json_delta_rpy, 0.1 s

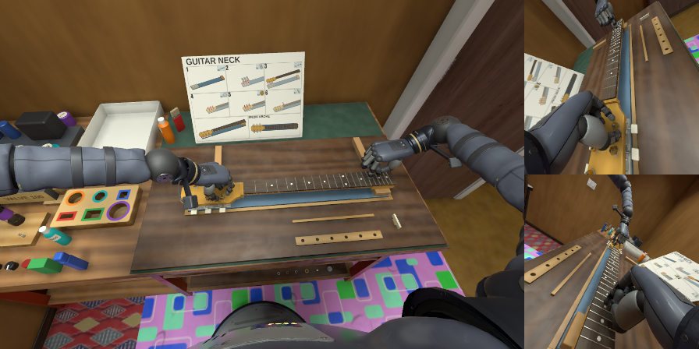R 469 -396 931, -7 34 -94, 9 94 33, 0, tips 21 44 80, 19 40 121, 6 43 75, -10 40 66, -22 39 60. L 475 52 923, 0 0 -100, -39 92 0, 9, tips 14 -30 124, 15 -64 125, 7 -43 74, -10 -41 66, -22 -39 59. Base. Head -9 54. Camera 121 -11 1493, 58 -9 -81, -16 -99 0

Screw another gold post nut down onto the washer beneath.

{"left": {"rotation": {"roll": 0.2, "pitch": -0.1, "yaw": 7.4}, "grip": 0.11}}
